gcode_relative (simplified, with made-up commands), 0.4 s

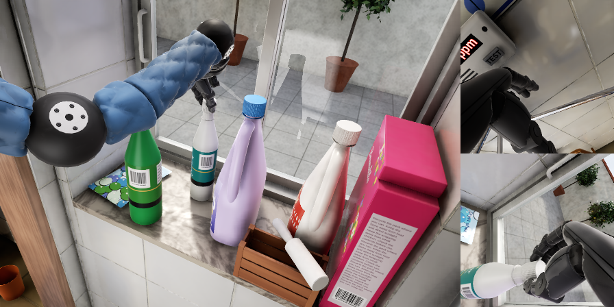R 604 -494 301, 29 -17 -94, 63 77 5, 26, tips 17 24 124, 25 66 125, 6 67 125, -14 43 56. L 478 250 477, 0 0 -100, -100 0 0, 96, tips 17 13 122, 29 -106 123, 6 -107 125, -18 -107 121. Camera -23 -793 630, 78 28 -56, 40 -91 11

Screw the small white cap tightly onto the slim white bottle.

T1 G91 G1 X0.6 Y0.3 Z-13.6 A0.1 B0.1 C-5.0 S10.9
T2 G91 G1 X0.0 Y-0.1 Z0.0
